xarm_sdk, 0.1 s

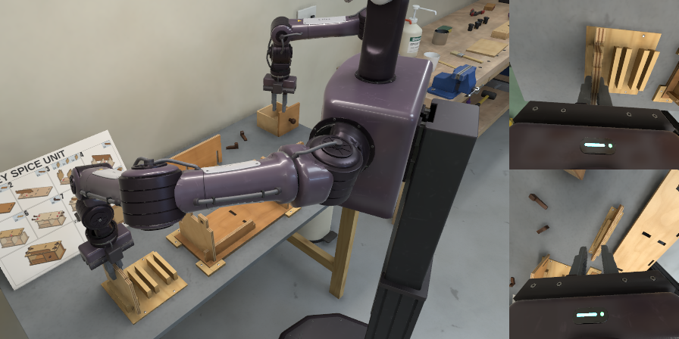R 435 -428 209, 0 0 -100, -98 -18 0, 24. L 543 357 108, 0 0 -100, -34 -94 0, 9. Base. Camera -54 784 901, 35 -72 -60, -90 -43 -1
right.set_servo_cartesian([434.6, -428.4, 209.2, -179.7, 0.0, -79.7])
right.set_gripper_position(188)
left.set_servo_cartesian([543.4, 357.3, 108.1, -179.8, 0.1, -20.1])
left.set_gripper_position(67)
base.move(0.0, 0.0, 0.0)

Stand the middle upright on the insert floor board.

right.set_servo_cartesian([434.7, -428.2, 209.3, -179.8, 0.0, -79.7])
left.set_servo_cartesian([542.6, 357.7, 112.4, -179.9, 0.0, -20.0])
left.set_gripper_position(0)
base.move(-0.1, 0.1, 0.0)
